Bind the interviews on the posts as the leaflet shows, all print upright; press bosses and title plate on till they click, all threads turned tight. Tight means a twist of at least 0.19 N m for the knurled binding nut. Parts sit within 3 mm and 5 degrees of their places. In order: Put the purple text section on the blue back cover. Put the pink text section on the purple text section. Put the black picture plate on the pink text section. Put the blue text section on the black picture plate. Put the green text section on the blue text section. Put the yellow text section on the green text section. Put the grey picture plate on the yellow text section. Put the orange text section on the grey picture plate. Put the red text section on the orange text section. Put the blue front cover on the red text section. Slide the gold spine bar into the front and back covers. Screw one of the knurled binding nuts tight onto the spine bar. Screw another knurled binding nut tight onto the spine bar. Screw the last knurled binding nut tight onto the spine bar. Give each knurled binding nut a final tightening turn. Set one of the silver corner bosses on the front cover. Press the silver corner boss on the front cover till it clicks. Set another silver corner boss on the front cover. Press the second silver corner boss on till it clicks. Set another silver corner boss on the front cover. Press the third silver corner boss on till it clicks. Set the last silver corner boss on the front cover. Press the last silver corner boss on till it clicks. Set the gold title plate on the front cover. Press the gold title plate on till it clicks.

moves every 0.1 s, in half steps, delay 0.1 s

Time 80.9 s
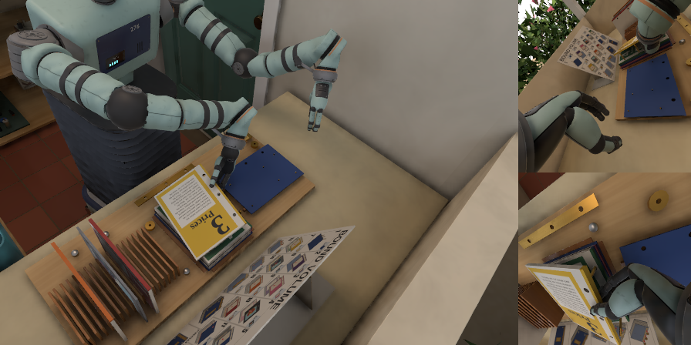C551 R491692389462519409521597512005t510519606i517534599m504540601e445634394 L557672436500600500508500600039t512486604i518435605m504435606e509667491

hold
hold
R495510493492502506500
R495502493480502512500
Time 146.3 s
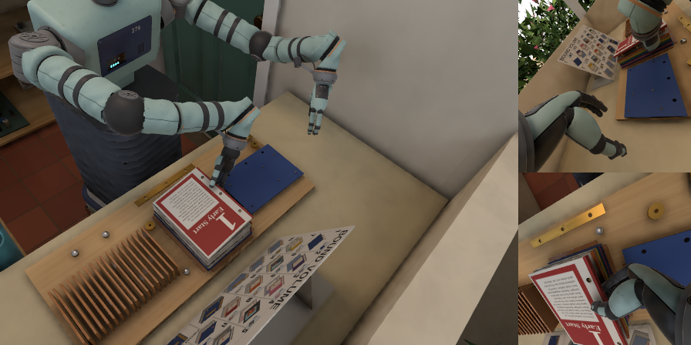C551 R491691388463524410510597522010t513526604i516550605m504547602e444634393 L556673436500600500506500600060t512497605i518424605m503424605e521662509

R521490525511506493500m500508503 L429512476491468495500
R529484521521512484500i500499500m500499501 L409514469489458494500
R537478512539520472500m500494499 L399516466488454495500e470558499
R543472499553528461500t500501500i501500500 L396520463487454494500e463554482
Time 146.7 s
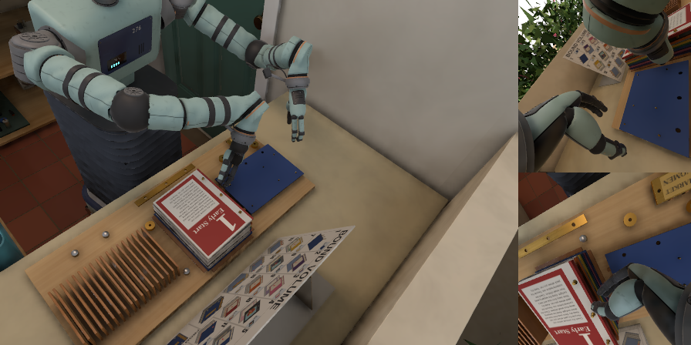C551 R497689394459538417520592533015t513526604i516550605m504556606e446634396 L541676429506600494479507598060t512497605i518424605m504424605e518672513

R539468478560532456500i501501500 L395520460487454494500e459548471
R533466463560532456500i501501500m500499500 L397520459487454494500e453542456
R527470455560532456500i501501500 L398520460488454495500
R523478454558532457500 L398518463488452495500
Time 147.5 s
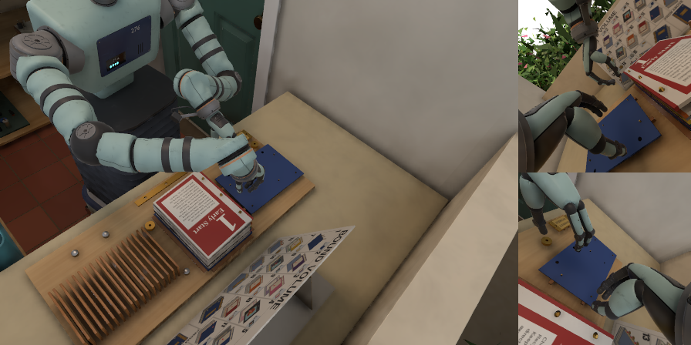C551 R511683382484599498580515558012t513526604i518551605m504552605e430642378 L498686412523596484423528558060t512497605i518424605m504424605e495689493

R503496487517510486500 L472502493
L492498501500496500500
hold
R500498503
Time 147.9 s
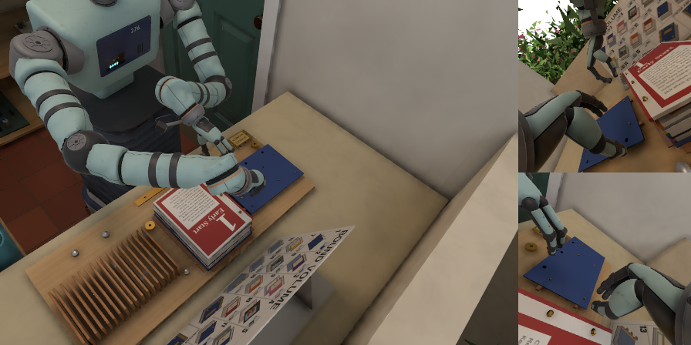C551 R512683379492599510584501554012t513526604i518551605m504552605e427646376 L492687410526595484419530550060t512497605i518424605m504424605e487690488

hold
hold
hold
hold
R499496507
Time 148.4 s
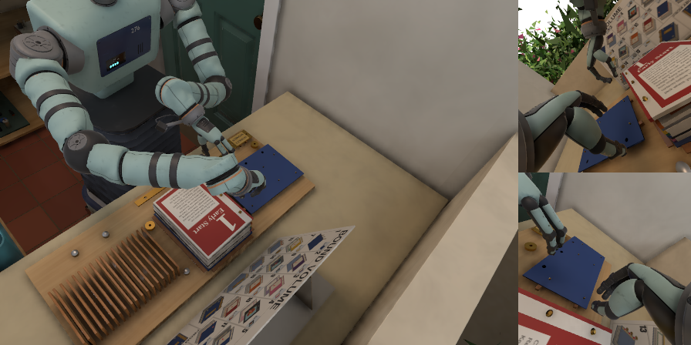C551 R513683379492599510584501554012t513526604i518551605m504552605e427646376 L492687410526595484419530550060t512497605i518424605m504424605e487690488

R501496508
hold
hold
R478498498
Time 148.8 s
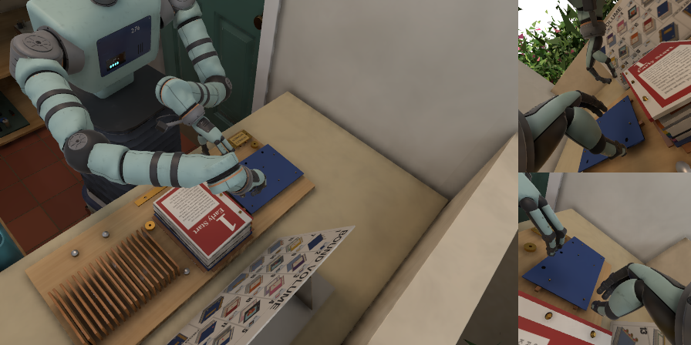C551 R513683380492599509584501554012t513526604i518551605m504552605e427646376 L493687410526595484419530550060t512497605i518424605m504424605e487690488

R455502492
R429506483
R411510479
R426516483
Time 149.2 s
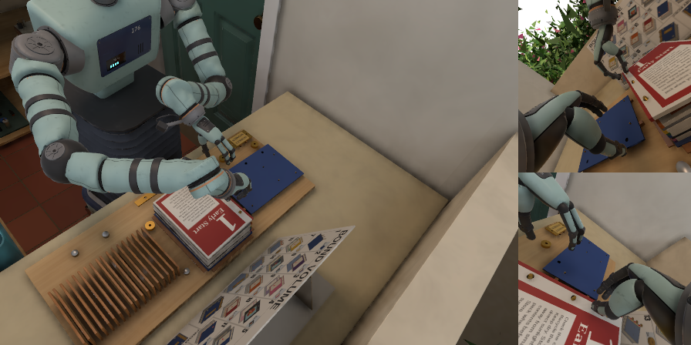C551 R501685376493599509584501554012t513526604i518551605m504552605e417648370 L493687410526595484419530550060t512497605i518424605m504424605e487690488

R452520492
R477520497 L502498504
R493516499
R497508500
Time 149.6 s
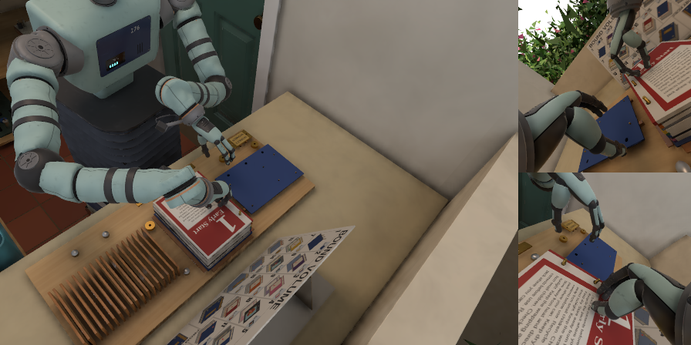C551 R492689374493599509584501554012t513526604i518551605m504552605e406651366 L493687410526595484419530550060t512497605i518424605m504424605e487690488

R497496500
R497476500
R502460504
R525462510
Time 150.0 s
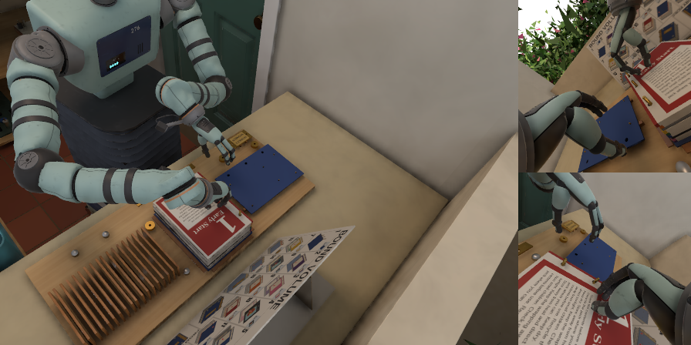C551 R492687373492599510584501554012t513526604i518551605m504552605e405651365 L492687410526595484419530550060t512497605i518424605m504424605e487690488

R552474519
R568488525
R571494524
R562496522
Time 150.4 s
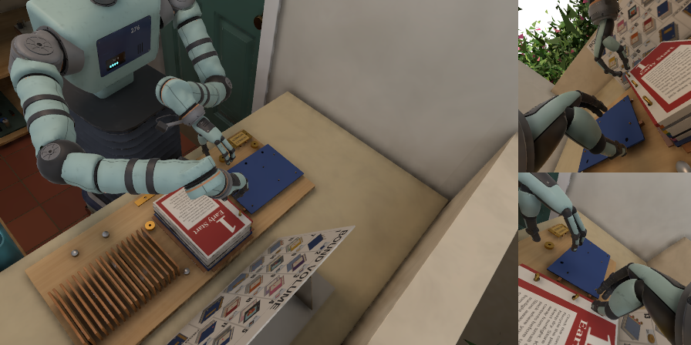C551 R504683377492599510584501554012t513526604i518551605m504552605e416648369 L493687410526595484419530550060t512497605i518424605m504424605e487690488

R547496518
R525496513498500499500
hold
hold
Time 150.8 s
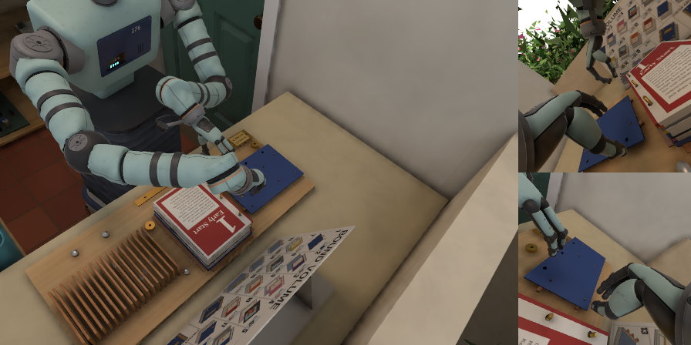C551 R513683380492599510584502554012t513526604i518551605m504552605e427647376 L493687410526595484419530550060t512497605i518424605m504424605e487690488

hold
hold
R500496503
R502496501
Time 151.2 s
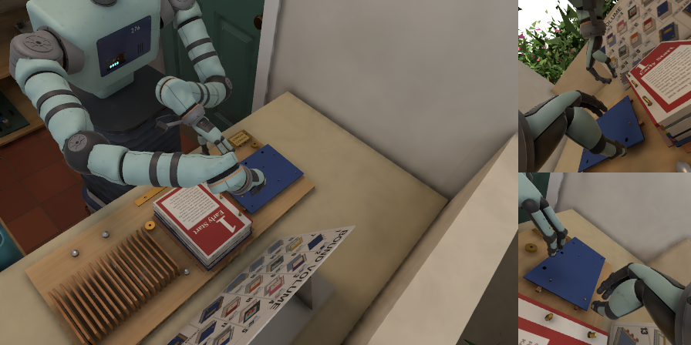C551 R513683380492599510584501554012t513526604i518551605m504552605e427647376 L493687410526595484419530550060t512497605i518424605m504424605e487690488

hold
hold
hold
B503503504
B512511514
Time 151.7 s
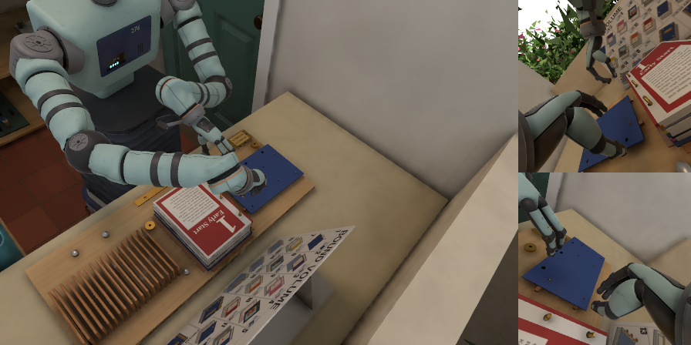C551 R513683380492599510584501554012t513526604i518551605m504552605e427647376 L493687410526595484419530550060t512497605i518424605m504424605e487690488

B521521525
B525526530
B523524527
B514514517
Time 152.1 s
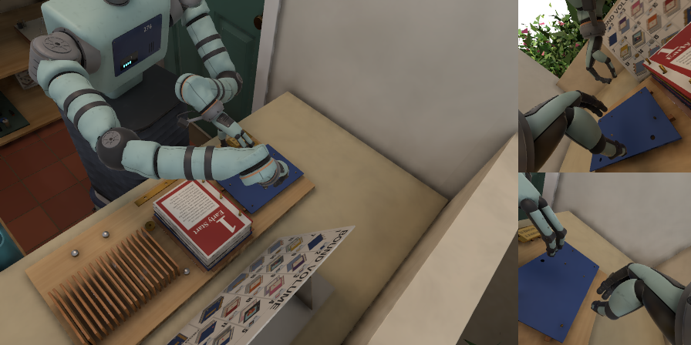C551 R531683389491599509580501559012t513526604i518551605m504552605e447647381 L509687418527595486416530545060t512497605i518424605m504424605e499690496

hold
hold
hold
hold
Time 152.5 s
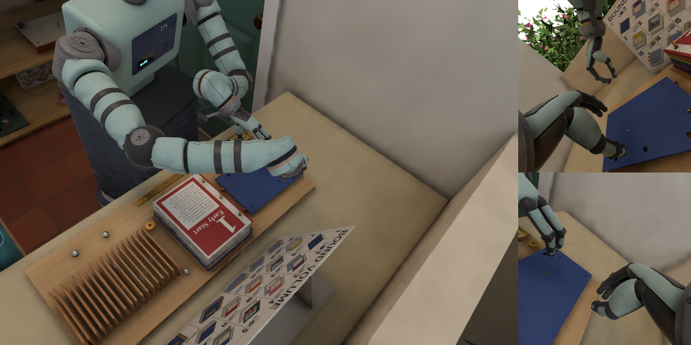C551 R539682394492599509579501562012t513526604i518551605m504552605e454647381 L515686422527595486415531542060t512497605i518424605m504424605e503690499

R511504506
hold
hold
hold
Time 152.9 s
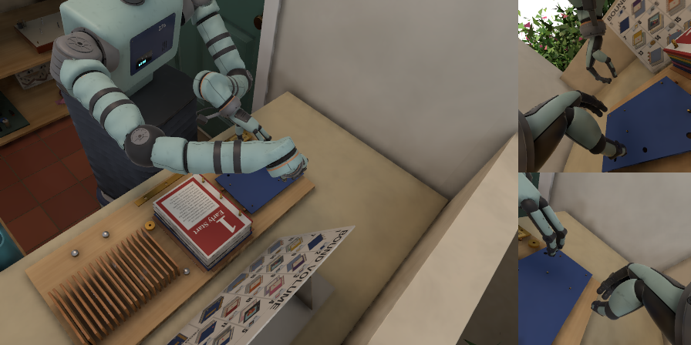C551 R540683394491599509579502562012t513526604i518551605m504552605e454647382 L517687422527595487414530542060t512497605i518424605m504424605e504690499

hold
Rt500499500i500502500m500502500
Rt500493500i500508500m500507500
Rt500488500i500513500m500513500
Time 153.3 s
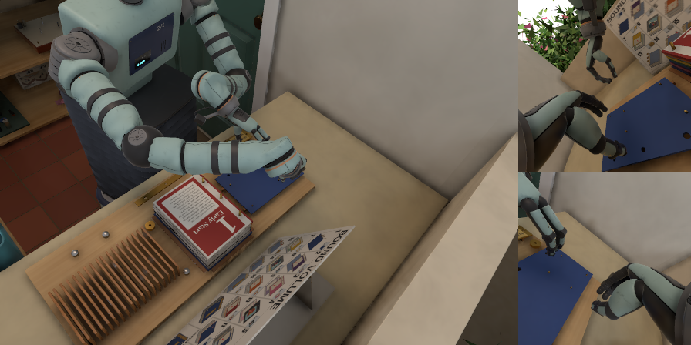C551 R539683394491599509579501562013t513526604i518552605m504552605e454647382 L516687422527595487415530542060t512497605i518424605m504424605e503690499

Rt500485500i500515500m500515500
hold
hold
hold
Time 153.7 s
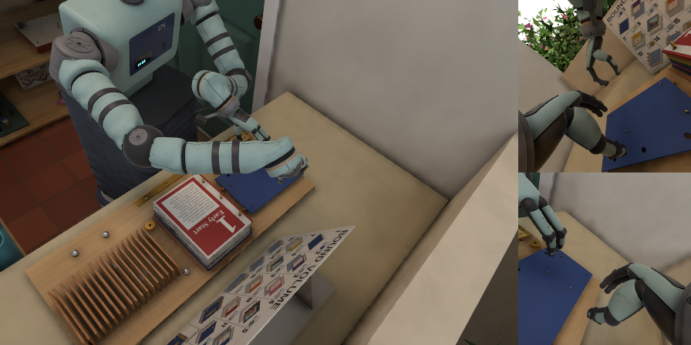C551 R539683394491599509579501562041t513513604i518566605m504567605e454647382 L516687422527595487415530542060t512497605i518424605m504424605e503690499

hold
hold
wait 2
R496508504499500499500 L499506504
R493528504497500497500 L497520506
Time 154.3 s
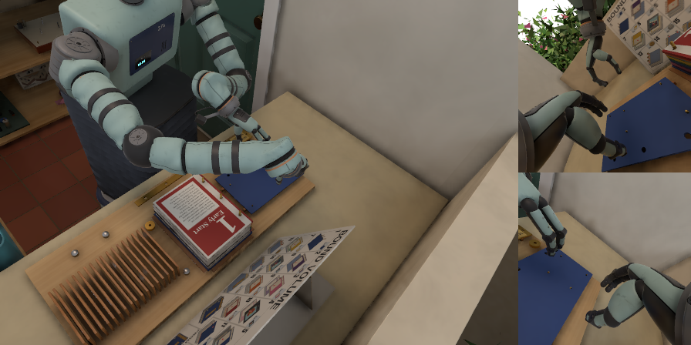C551 R539683394491599509579501562046t513510604i518568605m504569605e454647382 L516687422527595487415530542060t512497605i518424605m504424605e503690499

R494546503 L497534506
R496558504 L499544504499502499500
R499564504 L500546503
R500562503 L500542503e514500517
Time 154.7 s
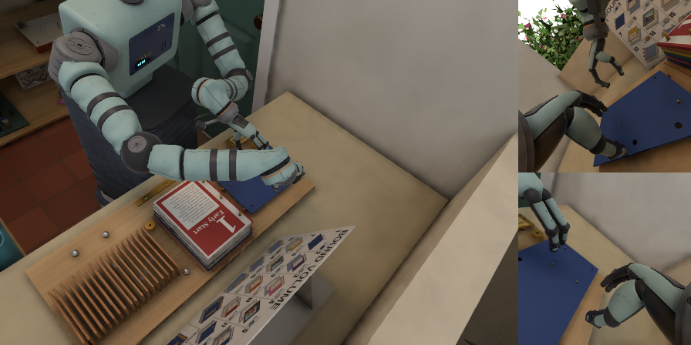C551 R538693394492599508579501562046t513510604i518568605m504569605e452653382 L516694423528595486415531543060t512497605i518424605m504424605e505692503

R497550503 L500534503e513498513
R497536503 L497524503e508500508
R496520504 L500514500
R492506508 L504504496
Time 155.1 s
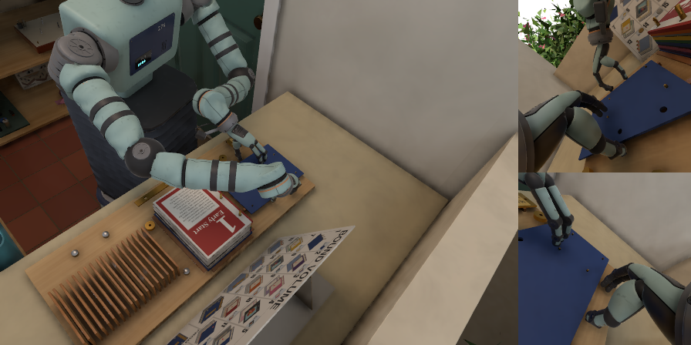C551 R538705394492599508579501562046t513510604i518568605m504569605e453659384 L516703423528595486415531543060t512497605i518424605m504424605e506693506

R490498510 L504498496
R493496507 L503496497
R496494504 Lt501499500
Rm500499500 L501494501t502498500
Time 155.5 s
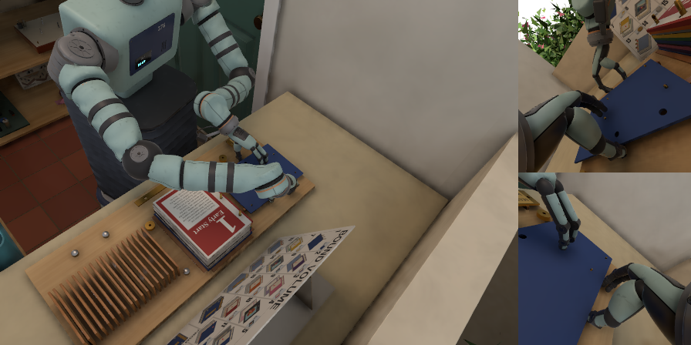C551 R537706395493599508579501562046t511510604i517568605m503569605e451660383 L517704421528595486415531543062t511499605i518424605m504424605e507692506

R499486504t502500501i501500501 L500486503t502497500
R499478504 L499478501t502496500
R497474503 L499474501t502495500
R497474503t503501500i500499500 L499474501t502494500
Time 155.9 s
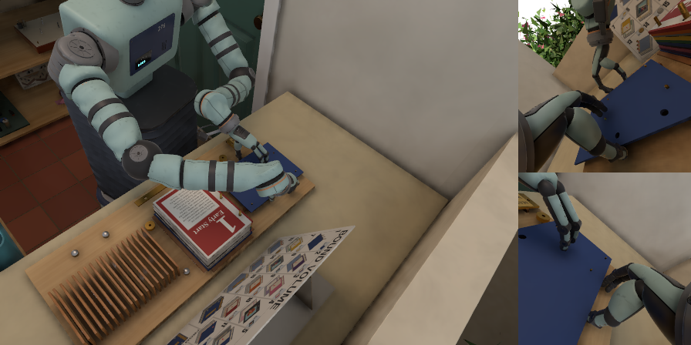C551 R537704395493599508579501562045t511510605i518569606m504568605e451659382 L517702421528595486415531543063t512500604i518424605m504424605e507692505

R499478504 L500480503t503494500
Lt503494500
Lt503494500
Rt503500500
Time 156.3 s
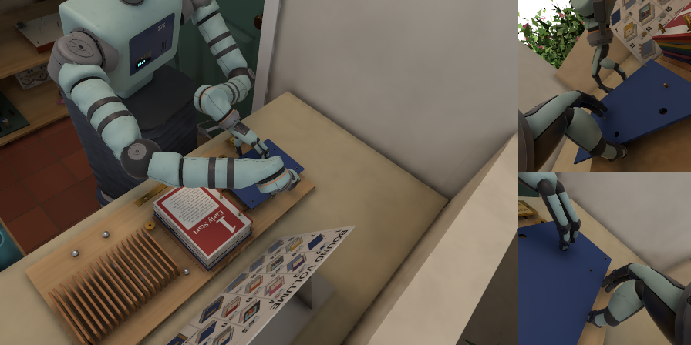C551 R537701395493599508579501562045t512511605i517568606m504568605e451657382 L517698421528595486415531543062t512498604i518424605m504424605e506692504

Lt502494501
Rt504500500
Ri501500499
R496488504 L501488501
R496474504 L501474501
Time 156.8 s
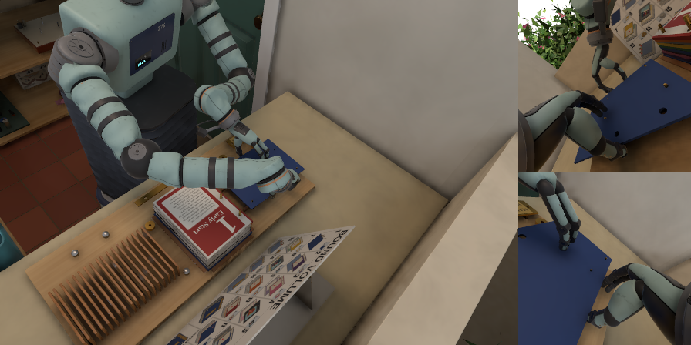C551 R537701395492599508579501562045t512510604i517568605m504568605e451657382 L517698421528595486415531543062t513498604i518424605m504424605e506692504

R497456506t504501500 L500456500e500486483
R497442506 L500442500t502492501e500482477
R494436503t505500500 L499434501e497482475
R492434500500504500500 L497434500500502500500
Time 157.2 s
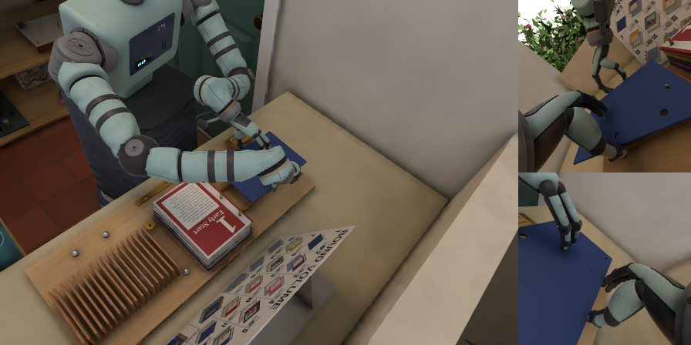C551 R537691395493599507579501562045t512511604i518568605m504568605e451653381 L517689421527595486415531543063t512499604i518424605m504424605e506690501

R480448489500512500500 L496448493500510500500t503491500
R469470477500520500500i501499501 L490470487499520499500t503490500
R460486472500526500500 L487486484499526499500t504490500
R459492470500526500500e448492468 L489492483500526500500
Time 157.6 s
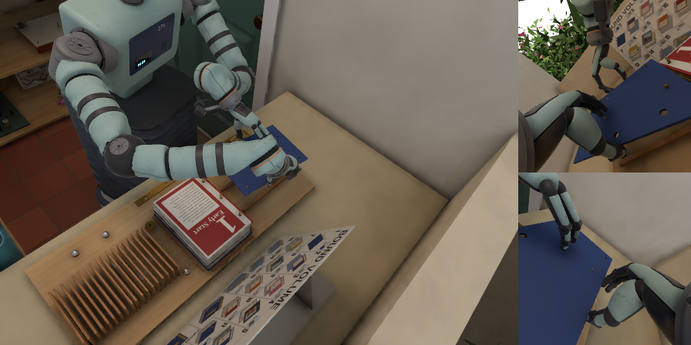C551 R533683391494600508585501552045t512510604i518568605m504568605e446648376 L515680419526595483420531552061t512498604i518424605m504424605e506686497

R458496472501526501500e449490472 L490494482500526500500e542466511
R459496473503526500500 L489496480499526499500t504490501e552454515
R459498476500526500500t505501501 L489496483497526500500e545456514
R458498475500526500500i501500500 L490496482499526501500e531468511
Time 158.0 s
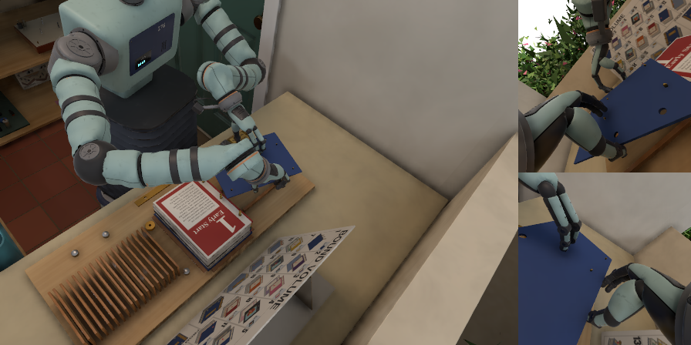C551 R524682383496599509594501534045t512510604i518568606m504568605e433646369 L513680414523595479433531567062t512498604i518424605m504424605e515680500

R456496476501526501500 L489494480499526501500
R458496477501526501500 L487494479499526501500
R458498477500526500500 L489494477499526501500
R456496479500528500500 L491496477499526501500t504489500
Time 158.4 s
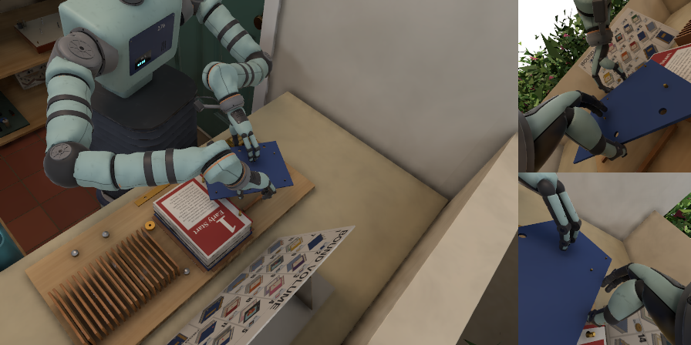C551 R515682377498600510599501515045t512511605i518568606m504568605e422644365 L510680410517595475447531579061t512498605i518424605m504424605e520674501

R458496480501528501500t506500500 L489496477499526499500
R458496480501526501500t506500499 L489496477499526499500
R456496482500526500500 L487496476499526501500
R458496483500526500500 L487496476499526501500
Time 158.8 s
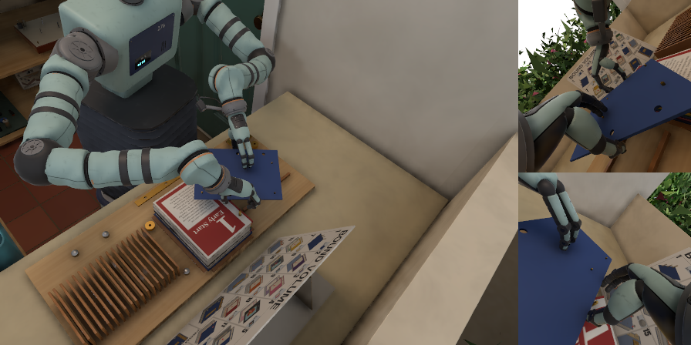C551 R506682371499599510600501495045t514511605i518568606m504568605e411640363 L508680404512595472464530588057t514493605i518424605m504424605e522671502

R458496483500526500500 L489496475497528500500t502495500
R458496483500526500500i500500499 L489496475497528500500t502496500
R459496484500526500500t504501500 L487496476499526501500t502497500
R458496486501526499500t503501500 L486494475500526500500t502498500
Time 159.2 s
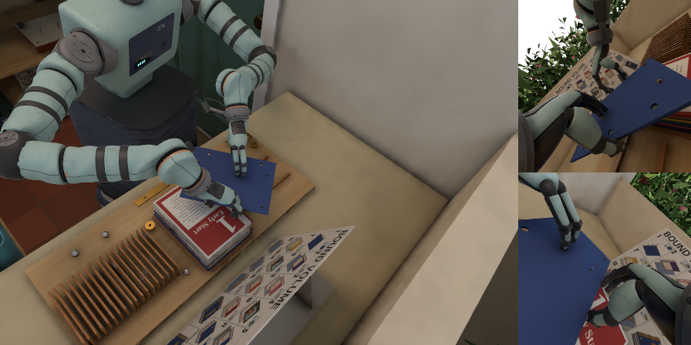C551 R497682366502600510597501475045t514510604i518568605m504568605e400636363 L505680398506595470483531593056t514493604i518424605m504424605e522668500

R458496486500528500500 L487494473500526500500t501498501
R458496486501528501500 L486496472499526501500t501499501
R459494487501526501500 L484496473499526501500
R460496489500526500500t502501501 L486496475499524499500t501499500
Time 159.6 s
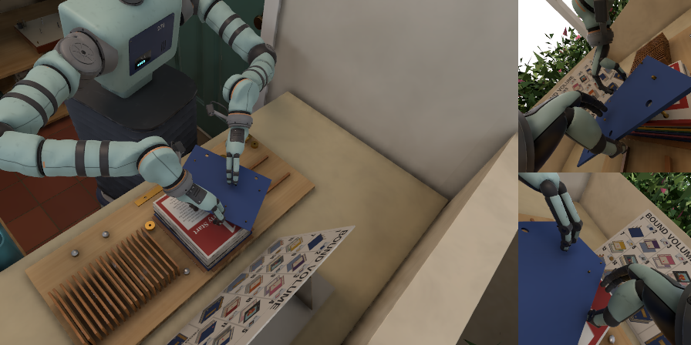C551 R488682362504599510590501456045t514511604i518568605m504568605e392632364 L502680392499595469502531595059t514495605i518424605m504424605e521665497

R460496489500528500500i499500501 L486496472499524499500
R460496489500528500500t502500501 L484496470499526501500
R459496490500526500500 L483496472499526501500t500498500
R460496492500526500500 L484496473500526500500
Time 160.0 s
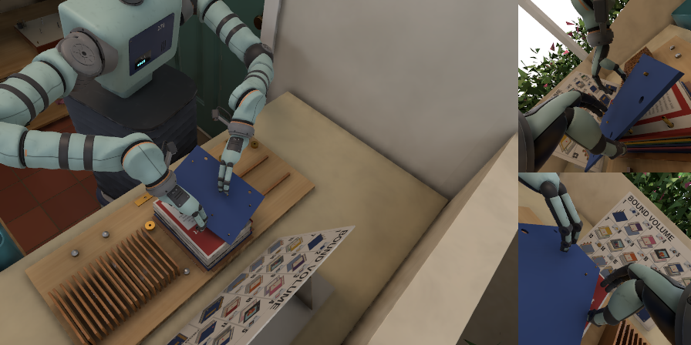C551 R479682359506599509579500439045t513510605i517568606m504568605e385627366 L499680385493595470520531593060t514496605i518424605m504424605e518661491

R462498490500526500500 L484498473500526500500t500498500
R463504492501526501500t502501499 L484502470499524499500
R472510494500520503500 L487510479499518499500t501499500
R486516500499510501500 L493516493
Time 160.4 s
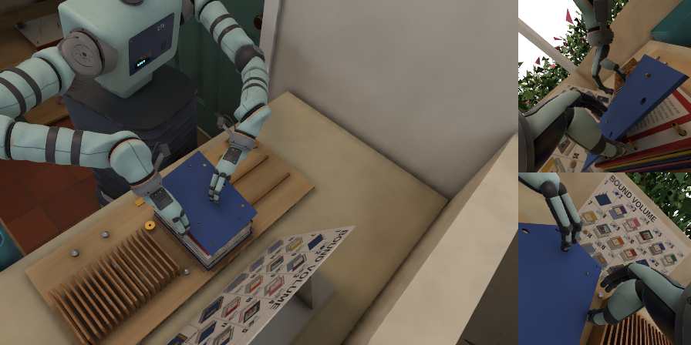C551 R471684356508599508567501425045t513511605i517568606m504568605e379623368 L496681378488595472538531587059t513496604i518424605m504424605e511658483

R494512503500504500500 L497514503
R500504503 L499504504t500499500
Rt501500500 L499498504500500500500
Rt501499500
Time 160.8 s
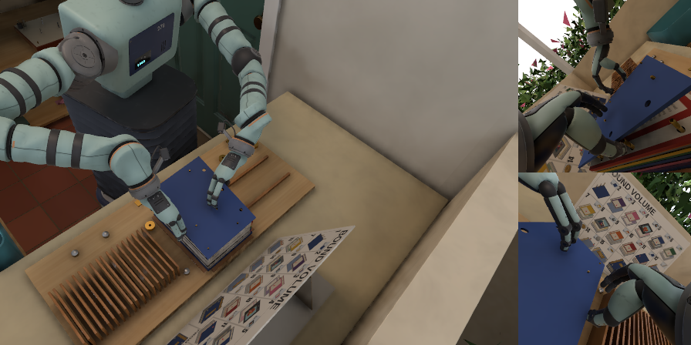C551 R470686356508599508564501424044t514511604i517568606m504568605e379623368 L495684377487595472539531587060t513496604i518424605m504424605e509659481

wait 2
Lt501499500
Rt500500501
R499494504
R500494506 L501494504t500500501
hold
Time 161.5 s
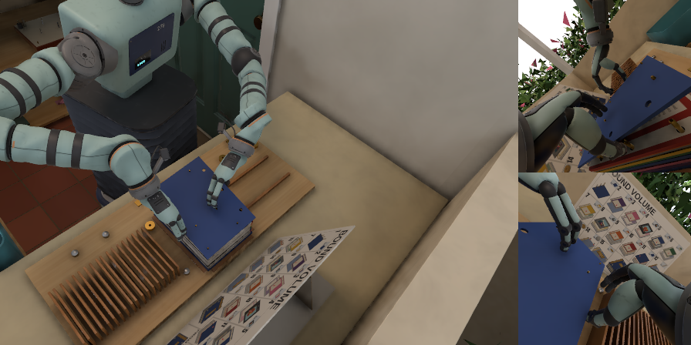C551 R470686356507599508564501424045t513510605i517568606m504568605e379623369 L495684377487595472540531587060t513497604i518424605m504424605e509659481

R500496503
Rt500500499 L499496504
Lt500500499
R499498501501500499500
R494502497507502493500 L500502500504502496500e493484490
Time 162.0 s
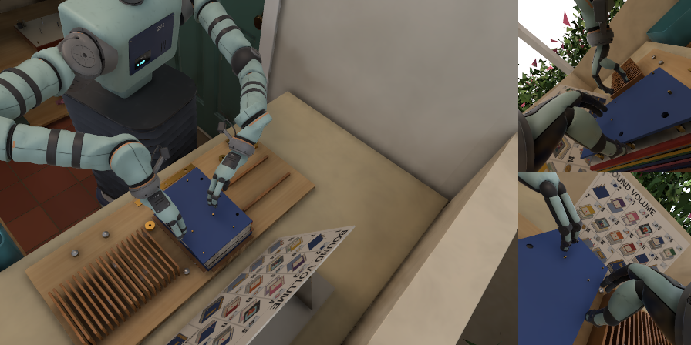C551 R470686356507599508564501424045t513511604i517568606m504568605e379623368 L495683377487595472540531587060t513497605i518424605m504424605e509659481

R490508493513504487500 L501506499507504493500e487472482
R487512490516504484500 L501506496508504492500
R487514490516504484500 L501506496508502492500
R490518493513504487500 L501508499508502492500
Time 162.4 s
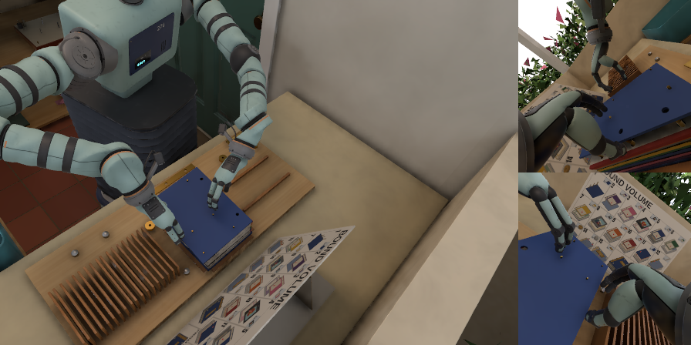C551 R469688355516598516563502422045t513510604i517568606m503568605e376621370 L496685376491597477543525587060t513497604i518424605m504424605e507654478

R494520497507502493500 L503506500508502492500e480474480
R497520503
R499518504 L500496503500500497500
R503508506 L497496503
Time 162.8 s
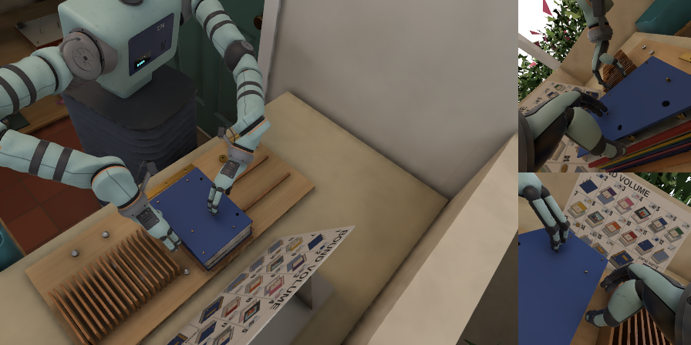C551 R468693353522595522562504421045t513510604i517568606m503568605e375622370 L497687375495598482545518588060t513497604i518424605m504424605e503650475

R504498507 L494496503
R506494508 L493496501
R506496508 L493498499e487486490
R504496507 L494498500e489484492
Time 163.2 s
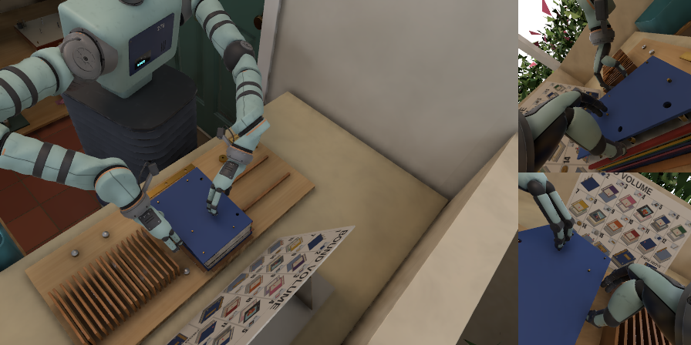C551 R469695354522595522562504421045t513510604i517568606m503568605e376623370 L496687375496598482545518587060t513497604i518424605m504424605e503650475

R503494506t501500501 L497494503e492490494
R503488506i501500500 L497492506499500501500e501496499
R503484506497500503500 L500490508496498504500e511500506
R504480507493498504500 L501488510494498506500t501496501e517502511
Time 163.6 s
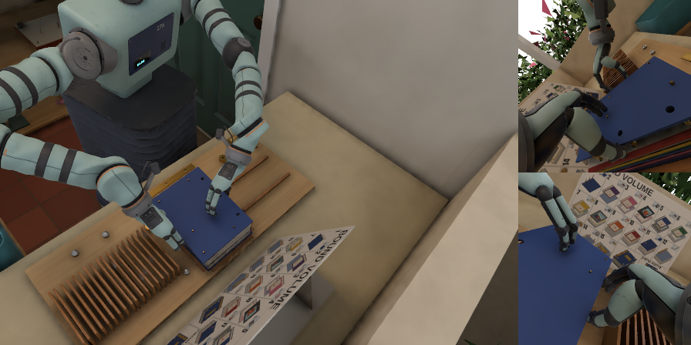C551 R469694355522595522562504421045t511510605i517568606m503568605e376623369 L496687374496598482545518587063t512499604i518424605m504424605e503648474

R506476508492498506500i501500499 L500488511493498507500e518504513
R504478507493498507500t503501500 L500492511492498508500
R506478506493496507500 L503492511492498508500t502494501
R507480507492496508500 L503492511492496506500t502493501
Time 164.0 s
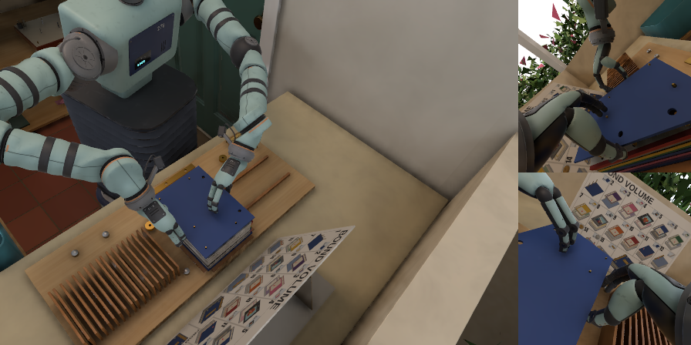C551 R470690355517597517563502422045t511510605i518568605m503568605e377623369 L496686375491597477543525587064t512500604i518424605m504424605e508649478

R506480508492498506500 L501492510492496506500
L500494508t502493501
R501492504499500501500t503500499
Ri500500501 Lt503493500
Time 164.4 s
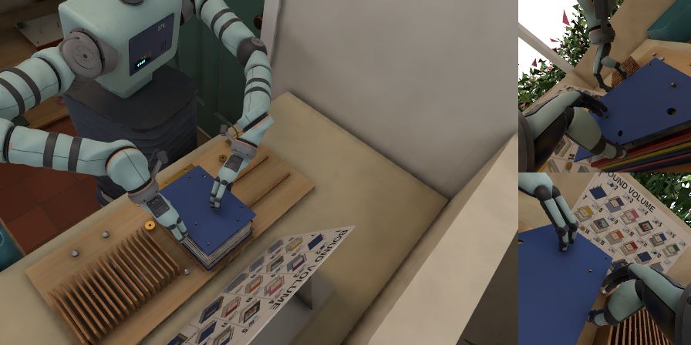C551 R471688356513598512564501423044t512511605i518568605m503568605e378623369 L497685377488595472540531586062t512499605i518424605m504424605e512651481

Rt504499500 Lt503493500
hold
Lt503493500
L496496504500500503500
